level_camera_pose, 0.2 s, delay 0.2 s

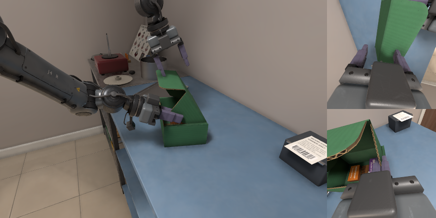R 41 314 514, 93 37 10, 10 1 -99, 6. L 35 186 634, 37 93 5, -92 38 -10, 76. Base. Camera 425, -1 48 88, 100 2 0
R510578379593537510510501401006 L509547409537593505408538490076 B500500500

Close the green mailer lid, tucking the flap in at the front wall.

R510578379592537510510501401000 L512559409533594504406533489046
